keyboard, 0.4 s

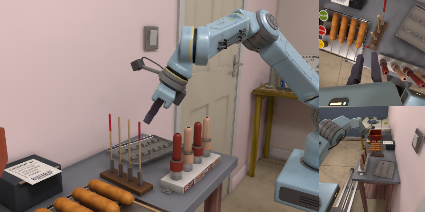R -20 189 663, -51 86 5, 9 0 100, 20. Base. Camera 386, 0 24 97, 100 -1 0

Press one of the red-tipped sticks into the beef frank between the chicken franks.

> a15 f26 w1
